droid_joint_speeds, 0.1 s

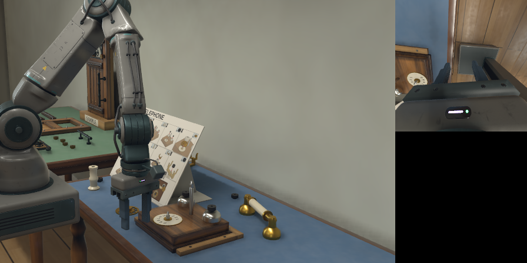R joints 12 35 -53 136 54 34 151, 242 -290 134, -1 0 -100, -98 -18 1, 52. Torso joints 566. Base. Camera -276 -1235 606, 58 78 -23, 81 -59 2

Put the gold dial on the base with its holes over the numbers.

[-0.54, -0.04, 0.20, 0.14, 0.09, -0.18, 0.19, 0.52, 0.000, 0.000, 0.000, 0.00]
